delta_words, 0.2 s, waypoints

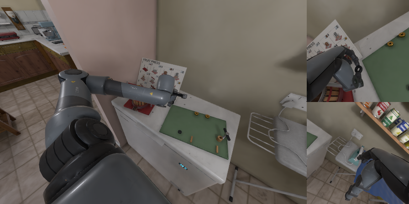R 586 229 -47, 0 100 0, 67 0 75, 96, tips 17 -13 122, 29 106 123, 6 107 125, -18 107 121. L 111 439 458, 1 100 0, -41 0 -91, 9, tips 17 -28 107, 25 -63 108, 6 -45 64, -14 -43 57. Base. Head 42 43. Camera 593, 0 69 73, 100 0 0

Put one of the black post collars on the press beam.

R right 0 L left 37 up 21 away 28 tipaway 0 close 9t501495498i500507497m500500500r500500500
